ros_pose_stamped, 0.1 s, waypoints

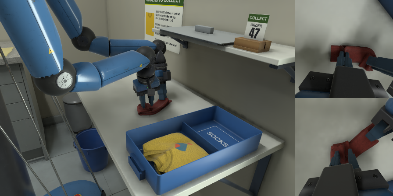R 445 41 858, 11 25 -96, 99 9 14, 26. L 536 92 850, 0 -38 -92, -81 -54 22, 4. Base. Camera 222 -693 1257, 26 86 -44, 96 -29 1
right_pose: {position: {x: 0.4448, y: 0.0413, z: 0.8583}, orientation: {x: -0.661, y: -0.737, z: -0.134, w: 0.043}}
right_gripper: {position: 0.0261}
left_pose: {position: {x: 0.5357, y: 0.0923, z: 0.8499}, orientation: {x: 0.872, y: -0.449, z: 0.091, w: 0.172}}
left_gripper: {position: 0.0039}
base: {forward: 0.0000, left: 0.0000, turn_left: 0.000}

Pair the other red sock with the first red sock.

right_pose: {position: {x: 0.4438, y: 0.0409, z: 0.8670}, orientation: {x: -0.665, y: -0.733, z: -0.137, w: 0.047}}
right_gripper: {position: 0.0311}
left_pose: {position: {x: 0.5355, y: 0.0916, z: 0.8495}, orientation: {x: 0.873, y: -0.450, z: 0.090, w: 0.168}}
left_gripper: {position: 0.0021}
base: {forward: 0.0001, left: 0.0002, turn_left: 0.000}
